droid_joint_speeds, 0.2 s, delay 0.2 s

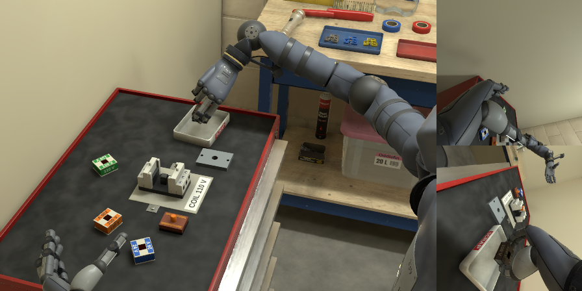R joints 73 60 -50 62 111 -81 -104, 630 -441 58, 55 1 -84, -2 100 0, 39, tips 15 18 124, 24 72 125, 7 72 125, -10 42 56, -22 42 51. L joints 46 50 -17 105 95 -43 84, 592 192 254, 12 -98 16, -97 -8 21, 96, tips 15 12 123, 21 -106 124, 4 -106 125, -13 -107 122, -28 -104 102. Torso joints 641. Camera 217 728 918, 24 -75 -61, -95 -30 0

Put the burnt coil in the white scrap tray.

[-0.03, 0.01, 0.00, 0.01, 0.01, 0.01, -0.01, 0.75, 0.000, 0.000, 0.000, 0.000, 0.000, 0.000, 0.000, 0.000, 0.000, 0.000, 0.000, 0.000, 0.000, 0.000, 0.000, 0.00, 0.00, 0.00, 0.00, 0.00, 0.00, 0.00, 0.00, 0.000, 0.000, 0.000, 0.000, 0.000, 0.000, 0.000, 0.000, 0.000, 0.000, 0.000, 0.000, 0.000, 0.000, 0.000, 0.000]
